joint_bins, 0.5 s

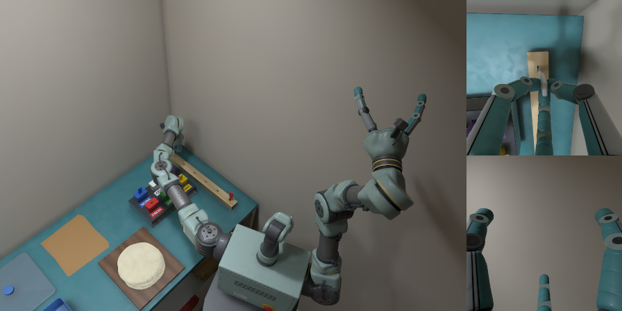R joints 164 -16 34 57 33 -148 165, 230 -145 982, 96 21 18, 27 -86 -44, 142, tips 0 -82 147, 71 41 147, -71 41 147. L joints 87 61 -84 49 -129 95 -30, 559 644 112, 19 16 -97, 97 15 21, 4, tips 0 9 146, 10 -6 146, -8 -4 146. Torso joints 382. Base. Camera -511 -8 1533, 62 19 -76, 37 -93 7

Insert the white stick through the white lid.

128 128 128 128 128 128 128 255 128 128 128 128 128 128 128 128 128 140 129 124 132 123 140 124 0 128 128 128 128 128 128 128 128 128 128 128 128 128
